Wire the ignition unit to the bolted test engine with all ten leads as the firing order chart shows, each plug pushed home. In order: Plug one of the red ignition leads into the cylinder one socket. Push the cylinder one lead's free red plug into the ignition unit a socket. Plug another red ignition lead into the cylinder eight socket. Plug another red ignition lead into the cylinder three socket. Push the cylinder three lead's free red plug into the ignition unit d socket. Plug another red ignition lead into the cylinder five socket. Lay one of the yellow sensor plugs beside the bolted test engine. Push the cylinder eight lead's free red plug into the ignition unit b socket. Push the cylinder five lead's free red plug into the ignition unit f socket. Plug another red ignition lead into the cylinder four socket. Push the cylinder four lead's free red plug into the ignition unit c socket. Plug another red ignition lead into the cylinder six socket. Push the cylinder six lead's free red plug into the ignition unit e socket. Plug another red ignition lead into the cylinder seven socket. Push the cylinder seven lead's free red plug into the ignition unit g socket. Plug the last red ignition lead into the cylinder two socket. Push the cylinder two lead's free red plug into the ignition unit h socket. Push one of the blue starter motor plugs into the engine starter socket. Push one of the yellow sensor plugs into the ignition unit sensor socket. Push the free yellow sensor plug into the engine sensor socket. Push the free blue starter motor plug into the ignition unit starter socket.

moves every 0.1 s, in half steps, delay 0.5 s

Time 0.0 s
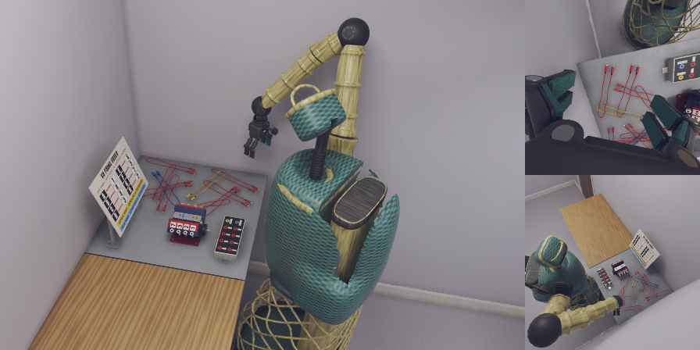C540 R520821668500600500441500419112e598672656

hold
R500496500
R500488500e500488500
R499476498e498474501
R499464498e498462501
R499454498e504458499
R500446500e509456496
R500448500e507456497
R499456498e502458499
R499460498e500460500
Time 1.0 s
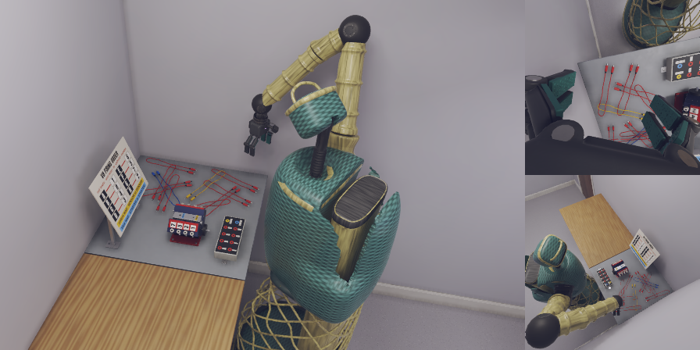C540 R520816668500600500441500419112e598667656

R500462500e498460501
R500458500e498458501
R500458500e498458501
R499458498e500458500
R499458498e500458500
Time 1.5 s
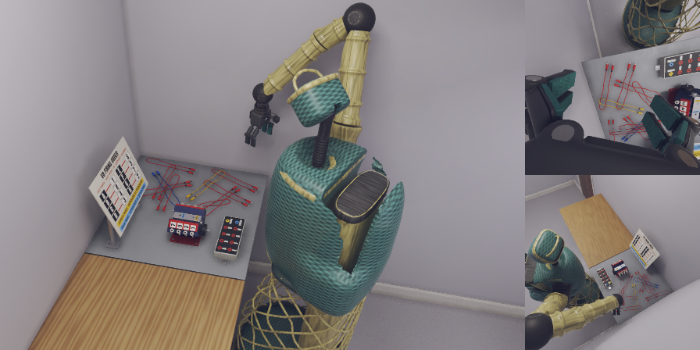C540 R520803668500600500441500419112e600656655

R499458498e498458501
R500458500e498458501
R500458500e500458500
R500458500e500458500
R499460498e496458501
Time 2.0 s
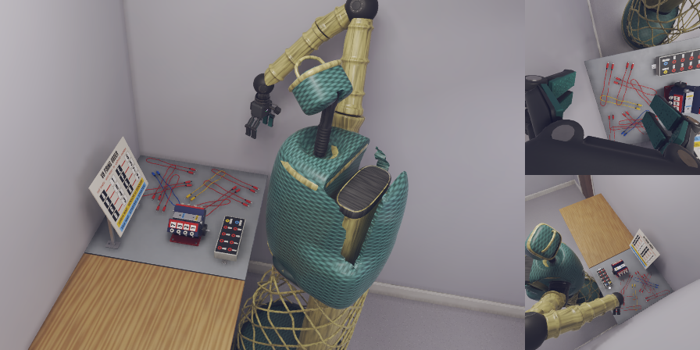C540 R520792668500600500441500419112e600644655

R499466498e490458502
R499476498e488466503
R500488500e493482503
Re498496501
hold
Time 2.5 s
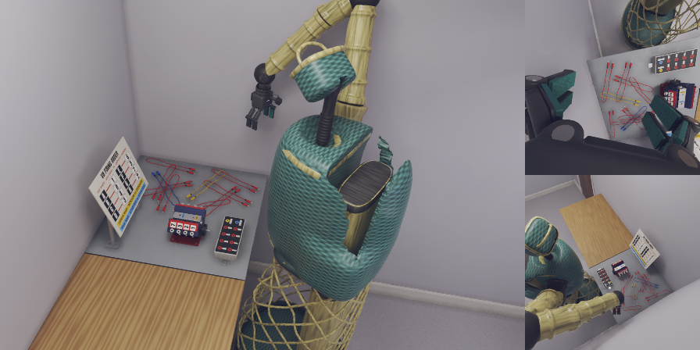C540 R520781668500600500441500419112e599633655

hold
hold
hold
B500500492
B500500479
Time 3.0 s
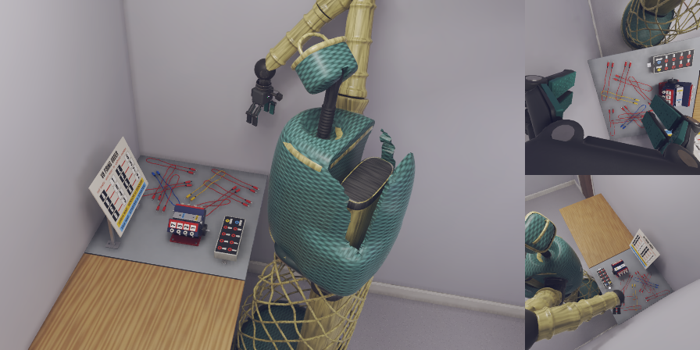C540 R520778668500600500441500419112e597628656

Re507506508 B500500469
B500500470
B500500483
Re493496492 B500500494
B500500498
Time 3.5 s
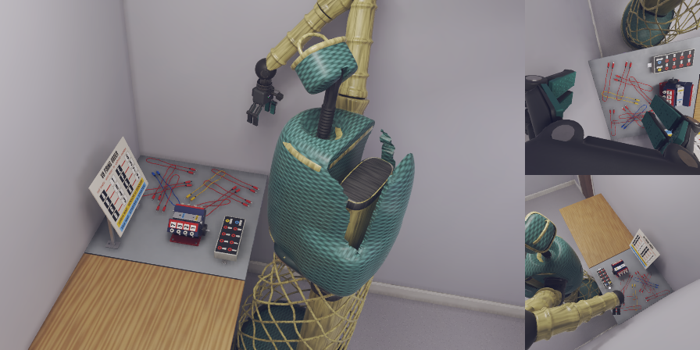C540 R523778670500600500439500421112e600628655

B500500497
B500500495
B500500492
R500500500 B500500491
B500500490
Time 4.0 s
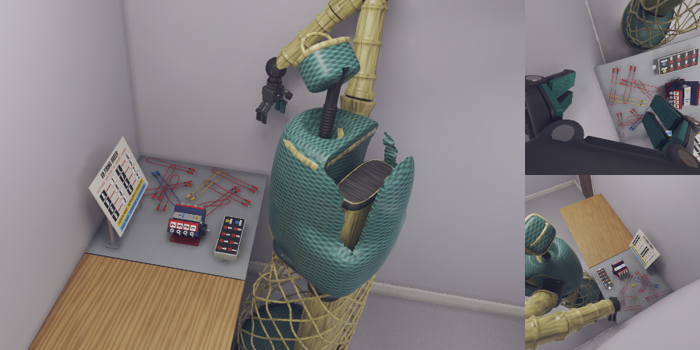C540 R530778673500600500434500425112e607629654

B500500488
B500500487
B500500486
B500500485
B500500484
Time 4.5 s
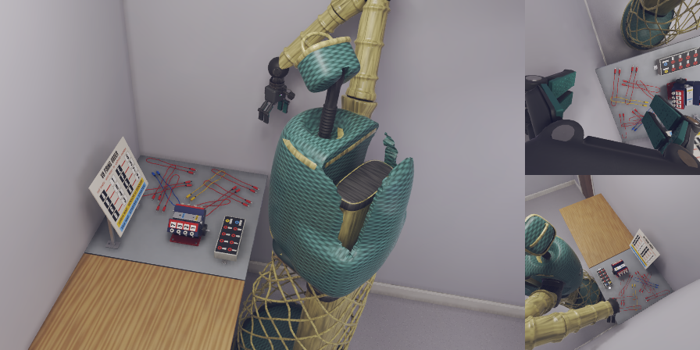C540 R534778674500600500432500427112e610629653

B500500483
B500500483
B500500482
B500500482
B500500482
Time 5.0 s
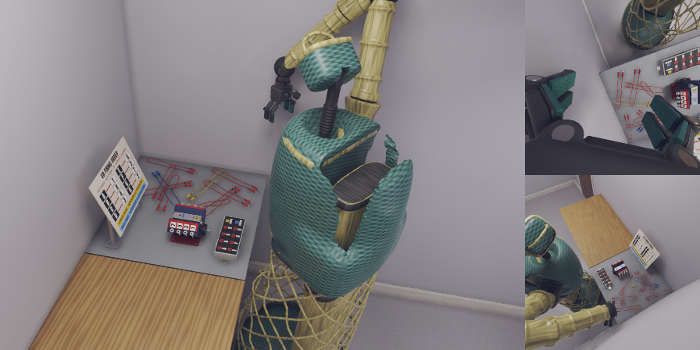C540 R541778676500600500428500430112e616629651

B500500483
B500500483
B500500483
B500500483
B500500484
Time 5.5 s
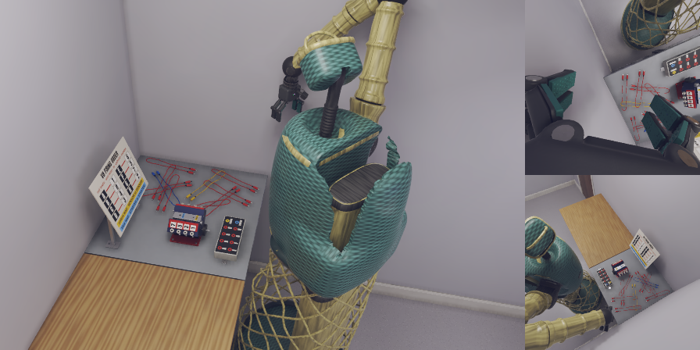C540 R550778678500600500424500435112e623629648

B500500486
B500500487
B500500488
B500500489
B500500491
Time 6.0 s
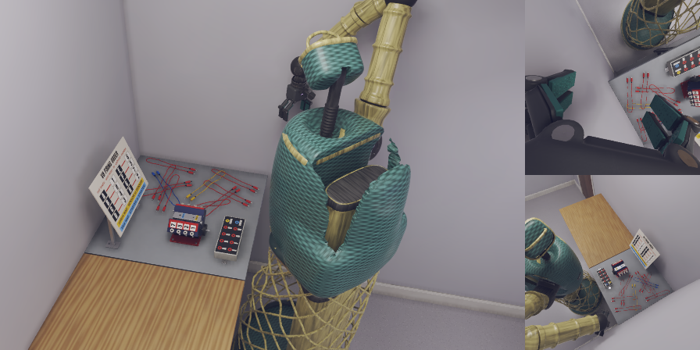C540 R558778679500600500420500440112e629629645

B500500492
B500500494
B500500496
B500500497
hold
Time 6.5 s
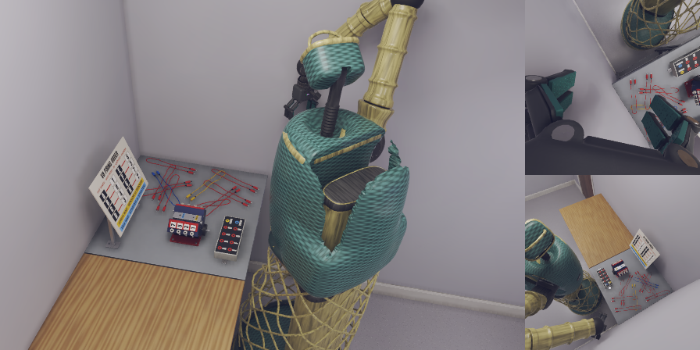C540 R564778680500600500417500444112e633629642

hold
B500500498
B500500496
B500500494
B500500493
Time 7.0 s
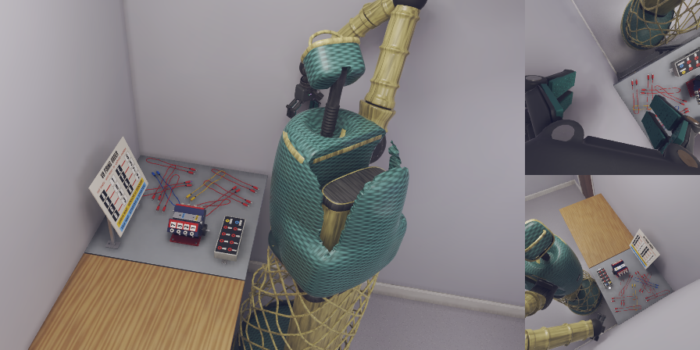C540 R566778680500600500417500445112e635629641

B500500493
B500500492
B500500492
B500500492
B500500493
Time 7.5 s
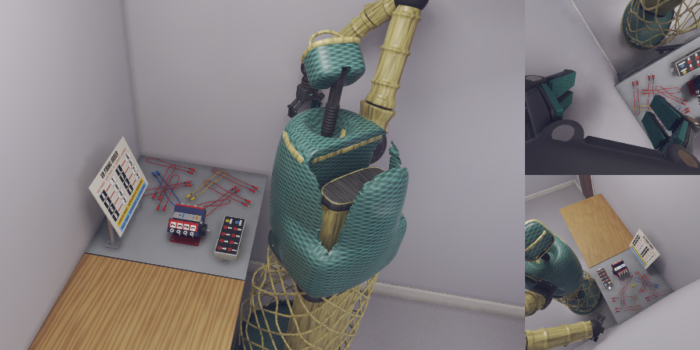C540 R568778680500600500416500446112e636629641

B500500493
B500500495
B500500496
hold
hold
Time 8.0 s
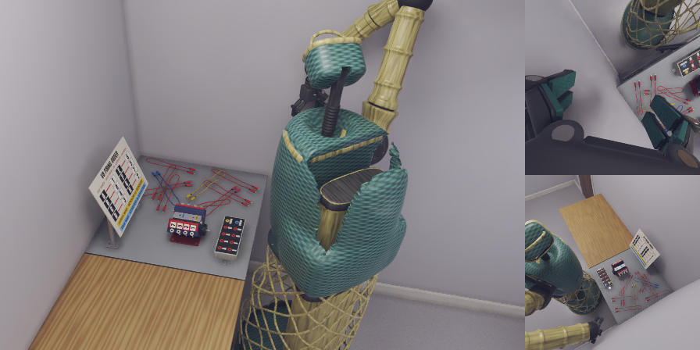C540 R572778680500600500414500449112e639629639

hold
hold
hold
hold
hold
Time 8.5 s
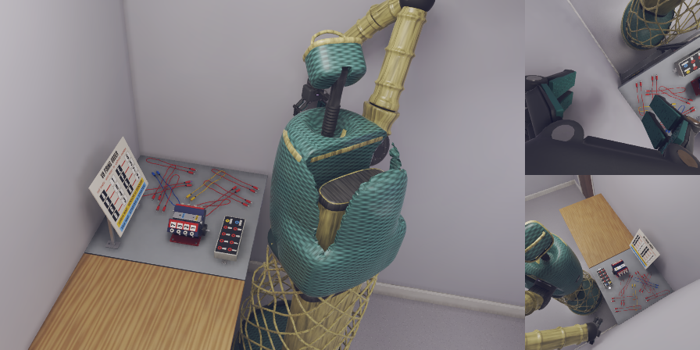C540 R574778680500600501414500450112e640628638

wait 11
B498500497
B490500490
B479500478
Re519508510 B469501467
R507496491 B460502455
R506498493e517506504 B451502447
Re512504504 B443503441
B438504434
R500496494e507502502 B434504430
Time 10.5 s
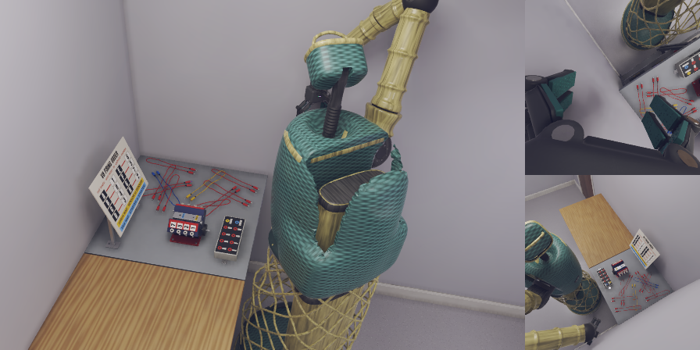C540 R582778676500600500411500453112e651629628

Re506502500 B432504430
B432504429
B434504431
B438504434
B444503441
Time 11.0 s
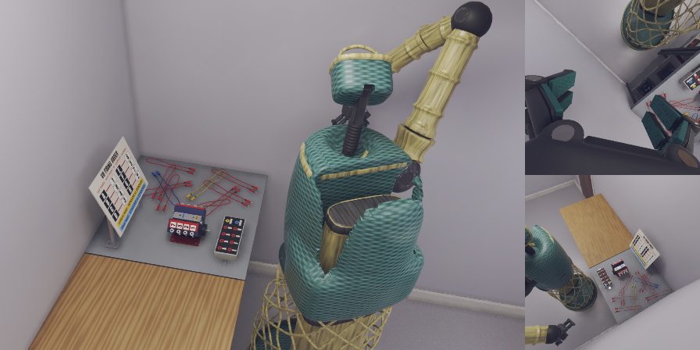C540 R623778645500600500403500474112e683630581

B451503449
B459502458
Re488494503 B469501469
B480501480
R497502508 B491501490
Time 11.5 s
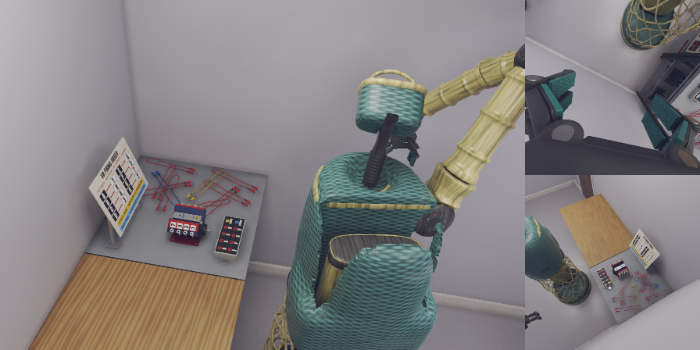C540 R660778597500600501400500499112e702631522

R497502508e468488506 B498501501
Re467488504 B500501510
B501501517
B501501525
R498500501e515506500 B500501533
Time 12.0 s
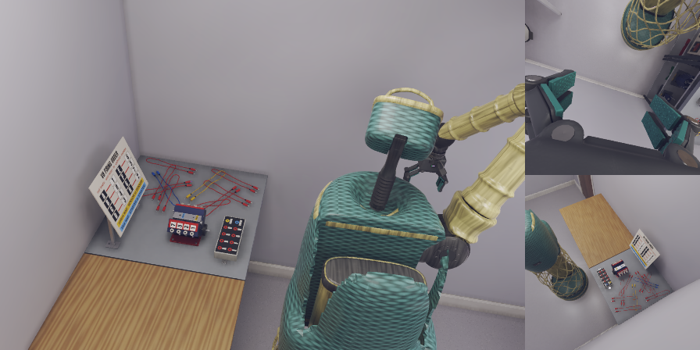C540 R673777571500600501401500512112e704630497

Re512506502 B500501541
B501501548
B501501554
B500501559
B499501565
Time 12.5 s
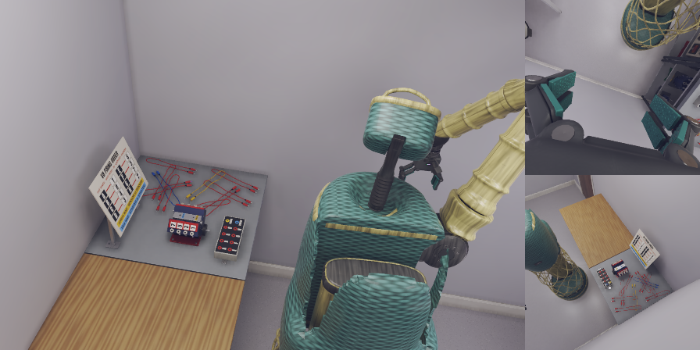C540 R666777576500600501400500506112e698629505

B500501570
R497500499e491496499 B500501575
R494500502 B499501578
B499501581
B500501584
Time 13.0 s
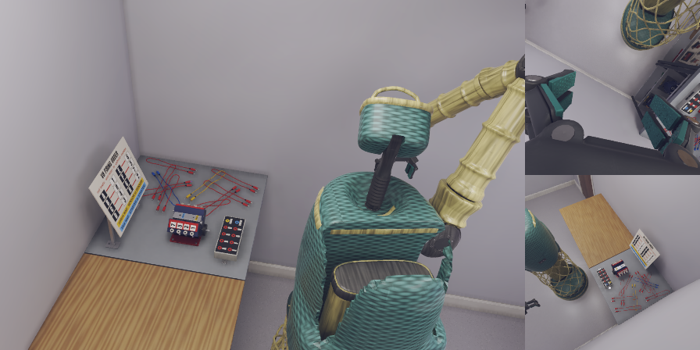C540 R642778588500600500401500486112e687629526

B500501584
B499501584
B499501584
B499501584
B499501582
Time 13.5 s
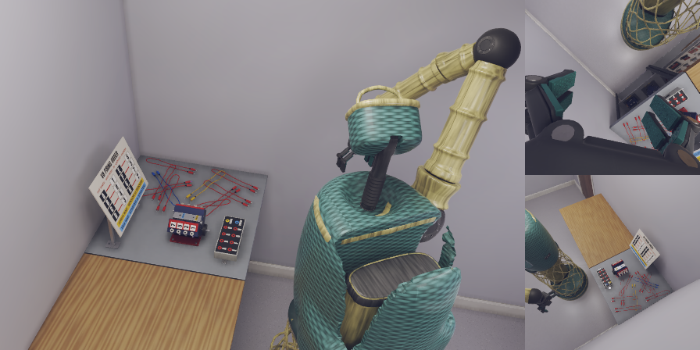C540 R603778597500600500409500458112e663629551

B499501580
B499501576
B499501572
B499501568
B499501563
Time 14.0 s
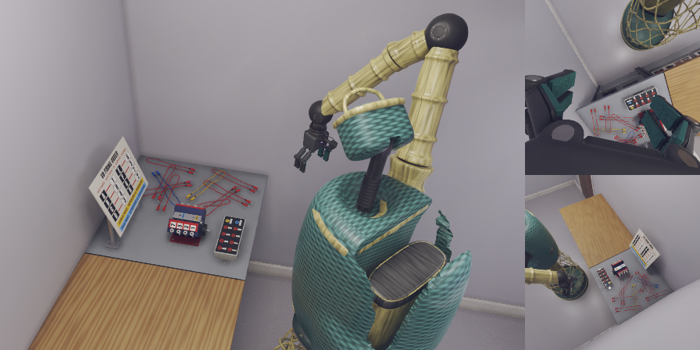C540 R561778593500600500427500432112e632629568

R502500499 B499501557
B499501550
B499501544
R502498499 B499501537
B499501529
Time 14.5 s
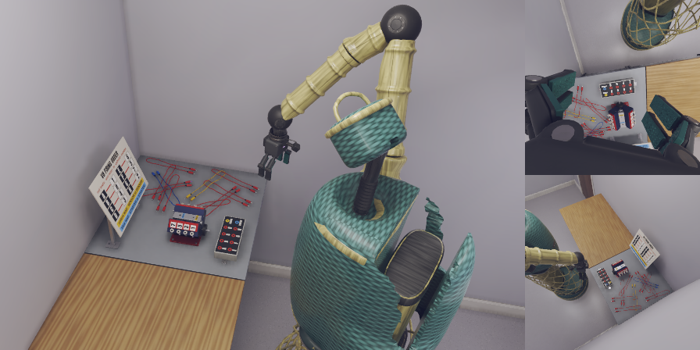C540 R527778580500600500448500415112e603629574

B500501522
B500501514
R501500502 B499501505
hold
hold
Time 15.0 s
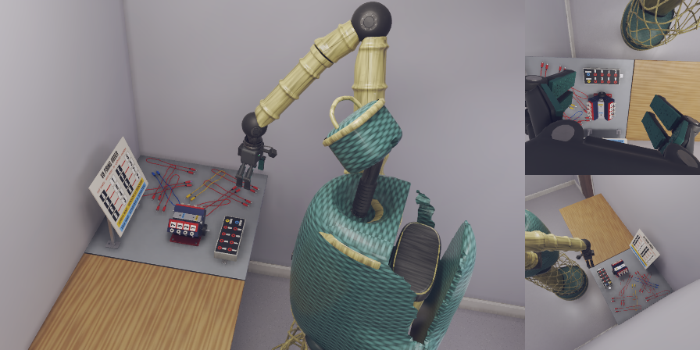C540 R508778567500600500463500407112e586629574

hold
hold
B500500500
R499500498
R498502494498502501500
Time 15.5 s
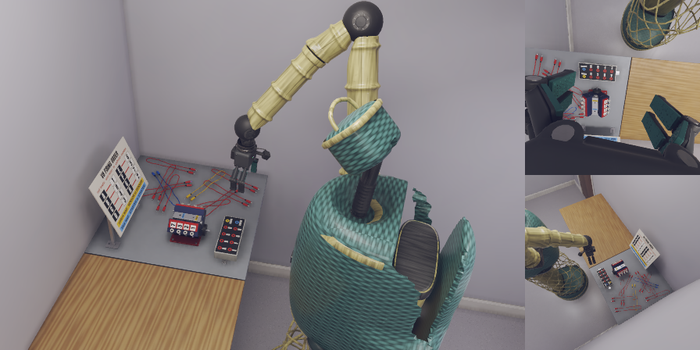C540 R505778564500600500466500406112e583629574

R492504490494504502500
R485506484491504504500e493508516
R480506482487506505500e490510517
R476508477485510506500e487512522
R469510471483512507500e486518529
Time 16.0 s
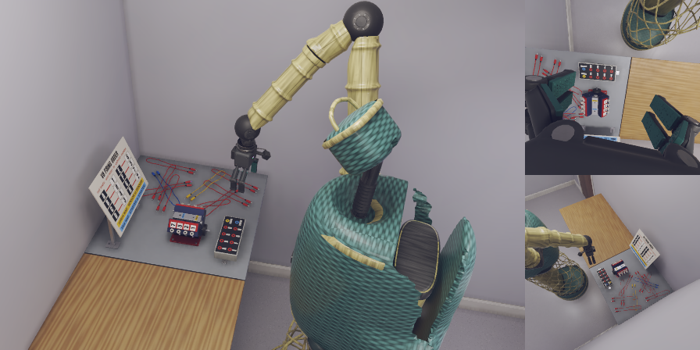C540 R505778564500600500466500406112e583629574

R464510469480514508500e484522534
R460510469476516510500e483524539
R453508467474518510500e481528544
R448508467474520510500e481532549
R443508469472524511500e479536551
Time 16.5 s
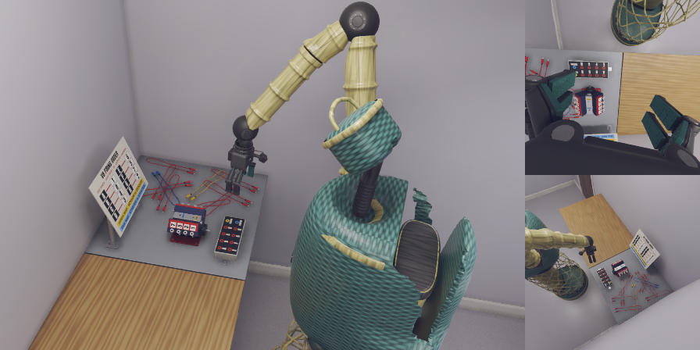C540 R500780559495599490460489409112e580632580

R438506473470528512500e481540555
R434506479470532512500e482544557
R430506487470536512500e481550561
R427506495470538512500e482554563
R425508506471542509500e485558564
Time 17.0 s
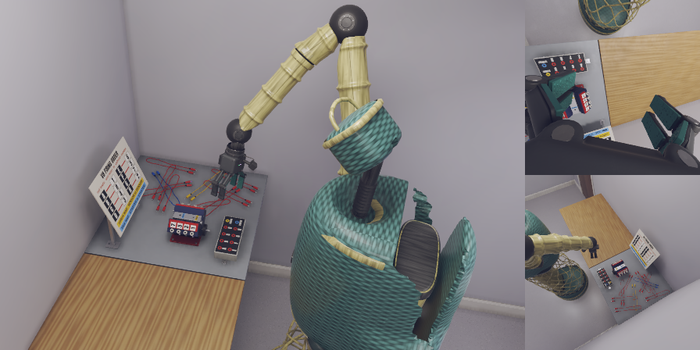C540 R488782551484594471447467422112e574639590

R425510517471546507500e485562564
R427514527472548507500e486566563
R432520540475550503500e490568562
R436528549476552499500e493574563
R439532559475554497500
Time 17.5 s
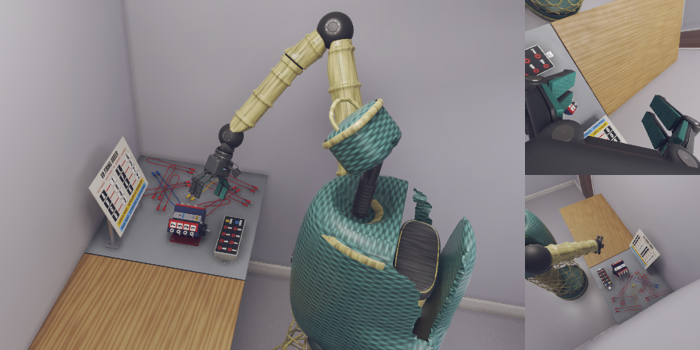C540 R469785547463582456431444453112e567652604

R447538566476556494500e497576557
R453542577479558491500e500574554
R460548583480558487500e504578552
R465552591481558484500e505580550
R467554601483558483500e506580547
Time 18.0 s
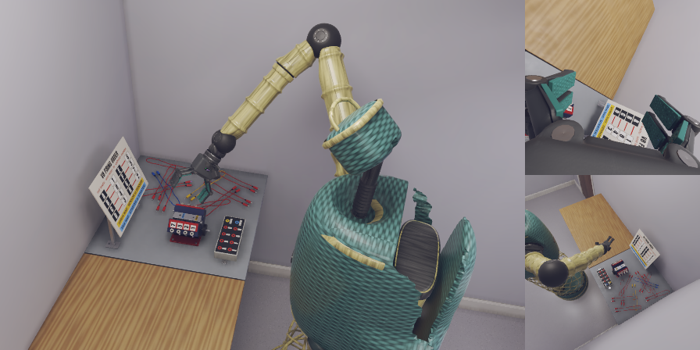C540 R451790557442571459422438502112e564669619

R471558611486558480500e504580543
R476560617489558478500e502578538
R479558620493556477500e500574532
R485554620495550476500e498566527
R494552616497546475500e495560521
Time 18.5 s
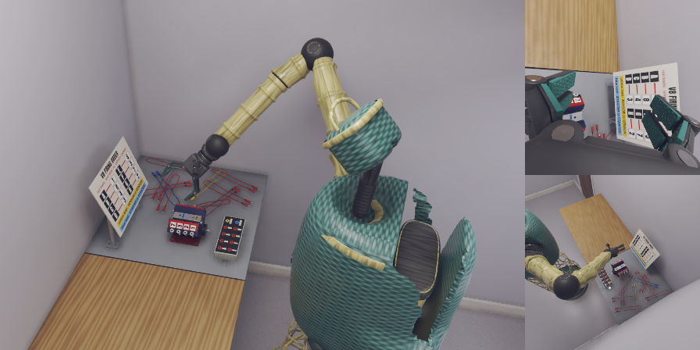C540 R440803579434572479430452553112e563687631

R504548613497544475500e494556517
R511546603497542475500e495552515
R517542592497538475500e492548512
R524540583494534474500e496542510
R529536573492532475500e495540509
